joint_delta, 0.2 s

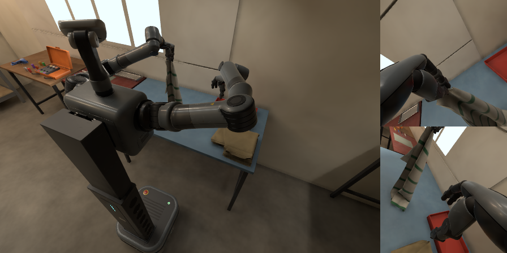R joints 54 115 -51 121 133 -40 -30, 517 -322 423, 13 12 -98, 72 67 18, 72, tips 17 3 123, 28 91 124, 6 91 124, -17 91 121. L joints 71 39 -43 111 41 -100 65, 605 23 512, 17 -1 -99, -98 3 -17, 0, tips 14 -39 123, 23 -47 124, 6 -50 126, -13 -48 121. Torso joints 785. Base. Camera -324 -508 965, 66 28 -70, 40 -92 1

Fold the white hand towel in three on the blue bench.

R500500500500500500499501t500500500i500500500m500500500r500500500 L501500501500501500498501t507471486i498516492m500512494r500500500 B500500500
